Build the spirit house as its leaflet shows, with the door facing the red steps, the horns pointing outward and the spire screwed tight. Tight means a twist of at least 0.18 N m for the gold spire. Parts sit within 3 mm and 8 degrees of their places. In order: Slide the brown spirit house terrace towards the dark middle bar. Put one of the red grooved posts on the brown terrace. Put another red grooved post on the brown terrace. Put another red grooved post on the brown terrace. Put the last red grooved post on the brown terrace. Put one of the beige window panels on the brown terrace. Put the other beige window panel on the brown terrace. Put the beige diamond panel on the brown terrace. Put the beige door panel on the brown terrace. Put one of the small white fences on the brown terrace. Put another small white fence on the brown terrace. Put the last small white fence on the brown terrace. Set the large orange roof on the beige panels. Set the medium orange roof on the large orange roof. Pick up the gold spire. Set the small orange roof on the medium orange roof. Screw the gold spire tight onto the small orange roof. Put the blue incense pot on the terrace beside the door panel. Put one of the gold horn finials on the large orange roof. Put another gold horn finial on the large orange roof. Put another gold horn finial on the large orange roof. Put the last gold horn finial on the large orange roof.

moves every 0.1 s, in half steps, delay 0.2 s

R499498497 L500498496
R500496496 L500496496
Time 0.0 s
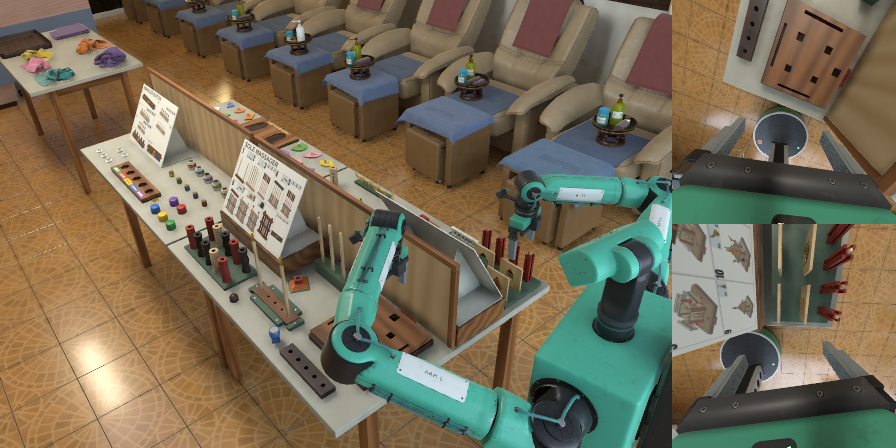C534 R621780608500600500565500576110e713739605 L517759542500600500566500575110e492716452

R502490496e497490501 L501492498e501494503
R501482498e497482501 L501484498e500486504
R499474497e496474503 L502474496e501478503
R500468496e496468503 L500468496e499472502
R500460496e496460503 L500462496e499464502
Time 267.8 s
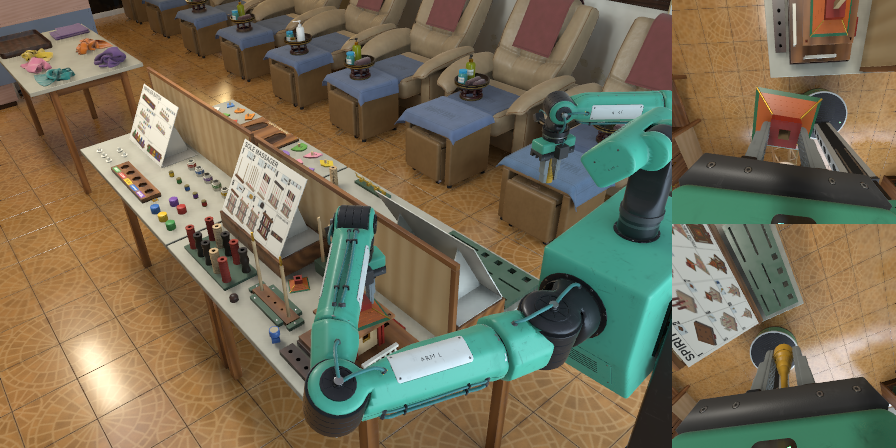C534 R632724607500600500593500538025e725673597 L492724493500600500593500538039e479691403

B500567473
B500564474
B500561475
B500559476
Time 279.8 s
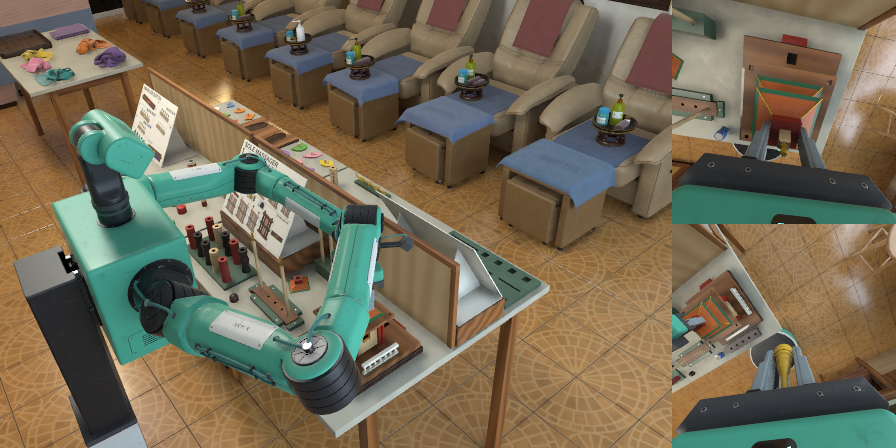C534 R501724495500600500527500404025e480673404 L492781566500600500559500419039e421711626

hold
L497504501
hold
hold
hold
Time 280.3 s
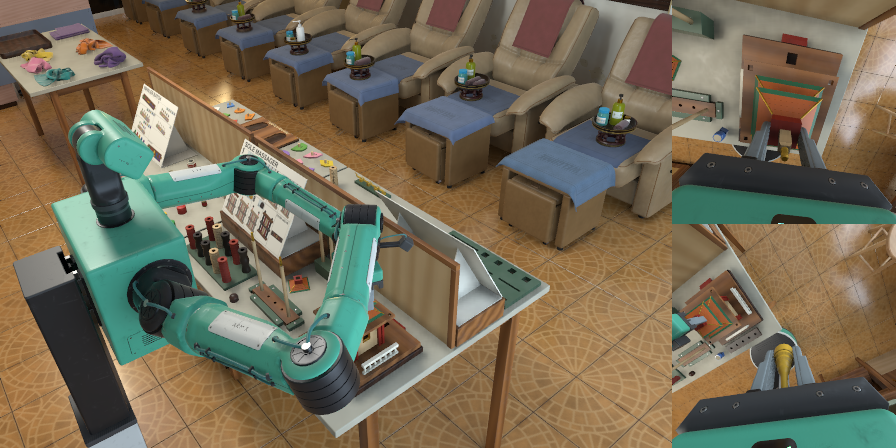C534 R500724495500600500527500404025e480673404 L492781566500600500559500419039e421712625

L497498501
hold
hold
hold
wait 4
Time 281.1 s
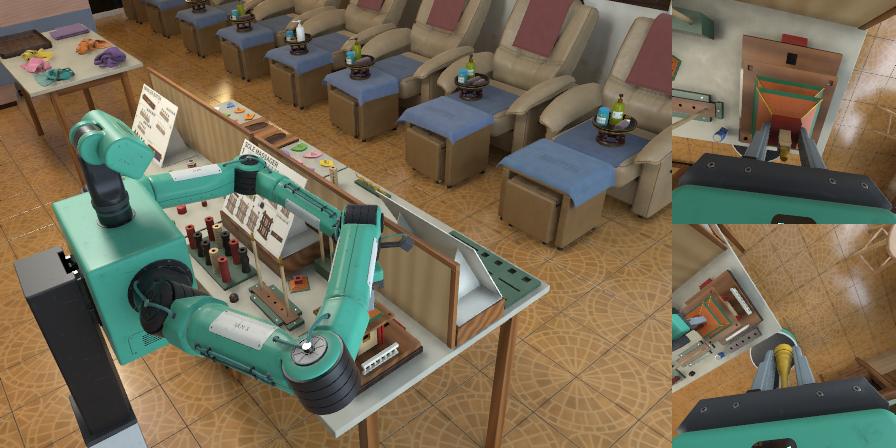C534 R501724495500600500527500404025e480673404 L492781566500600500559500419039e421712625

L497498501500500500519
hold
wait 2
L497492501
L494476501
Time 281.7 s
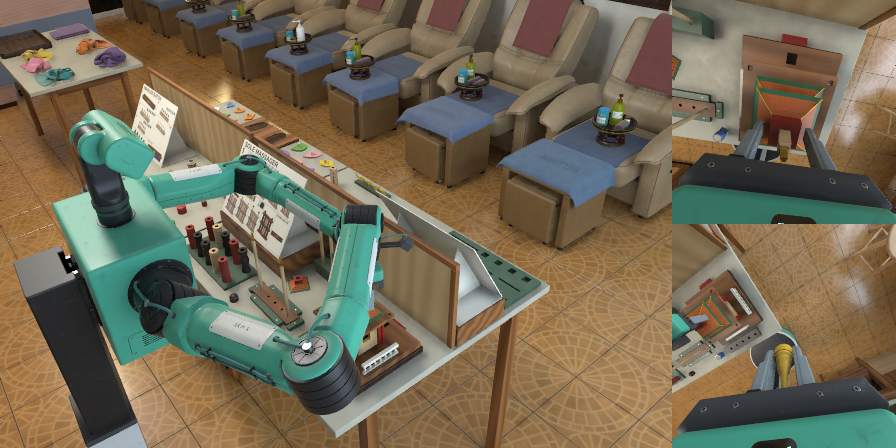C534 R501724495500600500527500404025e480673404 L492781566500600500559500419058e421712625

L494452501
L496422502
L495406507500498500494
L482426526500490500500e489458524
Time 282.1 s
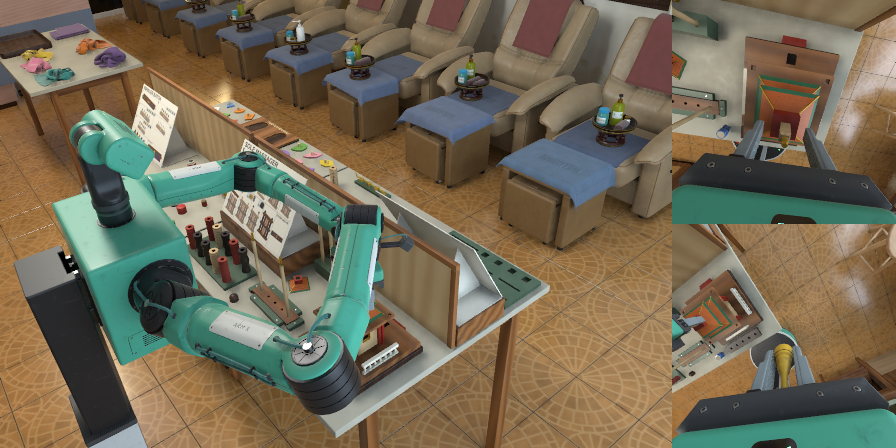C534 R501724495500600500527500404025e480673404 L492771566500600500559500419058e421707627

L467458552500480500500
L453484575500474500500
L447494587500470500500
L446502586500466500500
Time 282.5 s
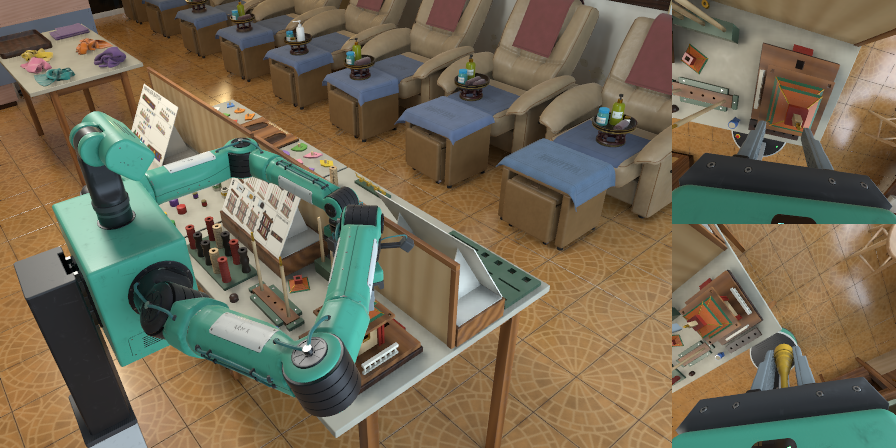C534 R501724495500600500527500404025e480674404 L485761578500600500570500429052e414701636

L448502583500464500500e441502557
L448504583500464500500e438494555
L443504590500462500500
L441504593499462502500
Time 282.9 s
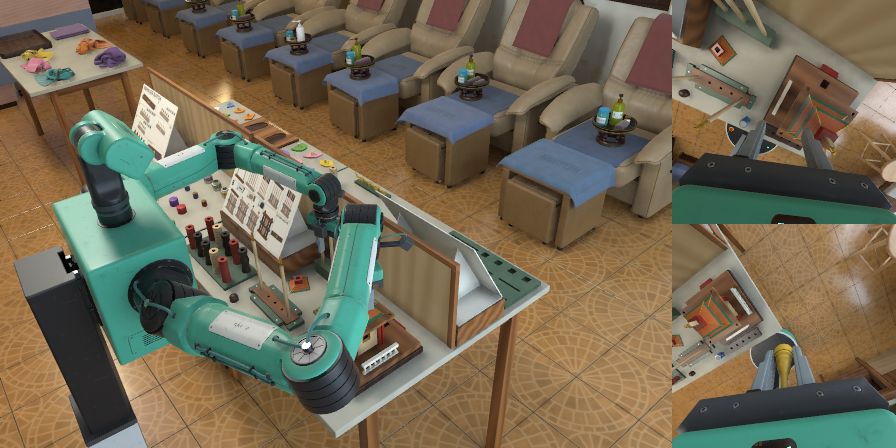C534 R501724495500600500527500404025e480673404 L476761594500600500585500447052e400701650

L442502596499462502500
L443504594500464500500
L443504594502464501500e422500539
L443504594502462501500e423496534
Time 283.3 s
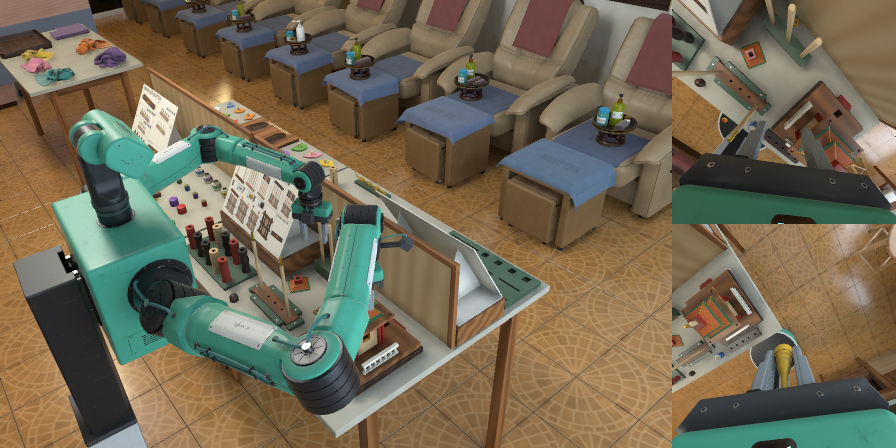C534 R500724495500600500527500404025e480673404 L463763617500600500597500476052e383702661

L442504591500462500500e424496530
L443508590500464500500
L447512587500466500500
L455534573500470500500
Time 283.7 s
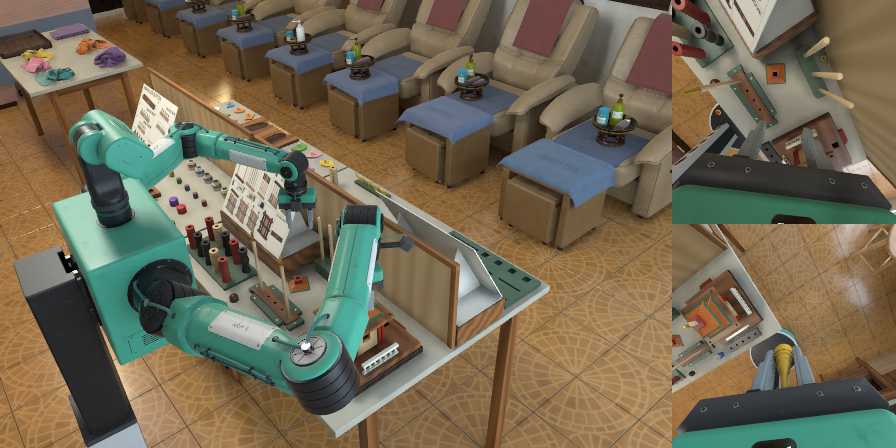C534 R500724495500600500527500404025e480674404 L451764636500600500600500503052e365701668

L465560554500478500500
L481586528e488534499
L493600510e506538495
L497608501e516542491
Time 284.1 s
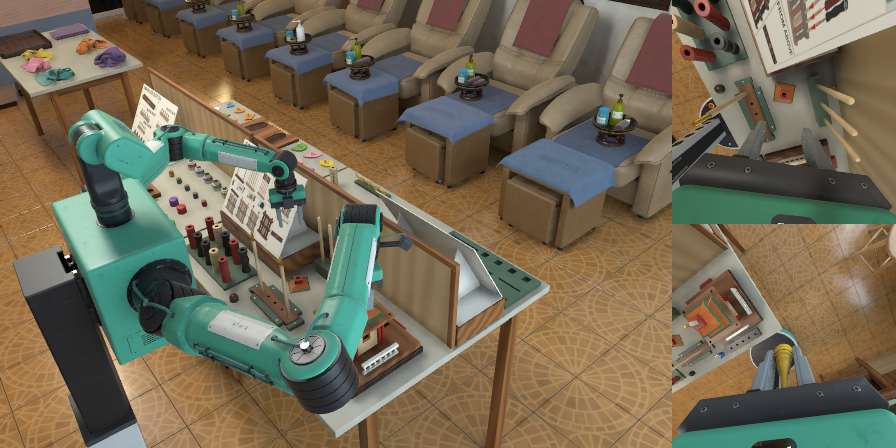C534 R500724495500600500527500404025e480673404 L445776646500600500599500516052e356706670

L498608499e517546490
L496608499e518548488
L496606499e520552485
L496606499e521550483
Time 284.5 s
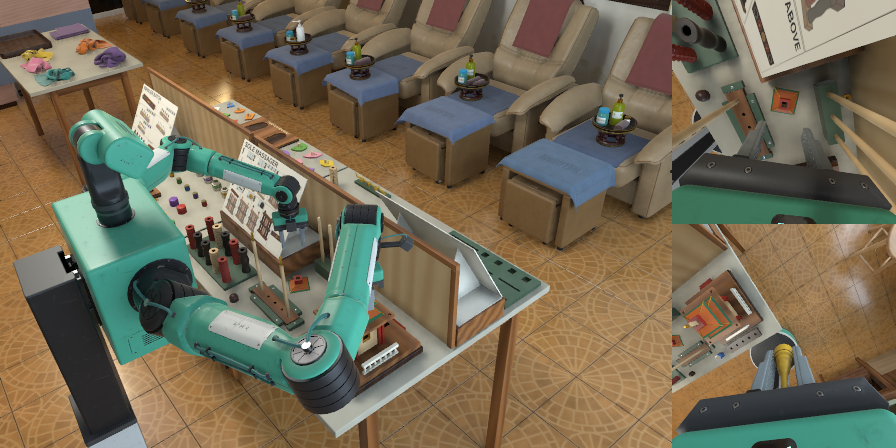C534 R500724495500600500527500404025e480674404 L446800646500600500599500516052e359716668

L497598501
L498576499
L498550499
L498522499
